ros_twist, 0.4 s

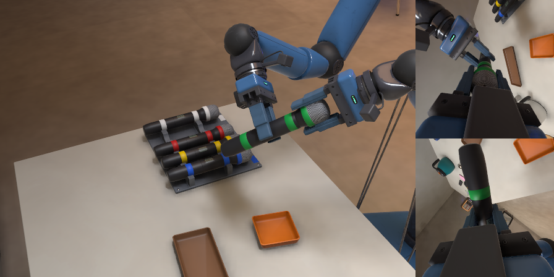R 631 -4 293, 22 77 -59, -71 -29 -64, 35. L 575 36 338, 66 -55 -51, -21 52 -83, 47. Base. Camera 1148 652 916, -39 -70 -60, -85 52 -5

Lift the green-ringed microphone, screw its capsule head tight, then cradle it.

right_twist: {linear: {x: 0.000, y: 0.000, z: 0.000}, angular: {x: 0.00, y: 0.00, z: 0.00}}
right_gripper: {position: 0.026}
left_twist: {linear: {x: 0.000, y: -0.001, z: 0.001}, angular: {x: 0.25, y: -0.20, z: -0.19}}
left_gripper: {position: 0.036}
cmd_vel: {linear: {x: 0.000, y: 0.000}, angular: {z: 0.000}}
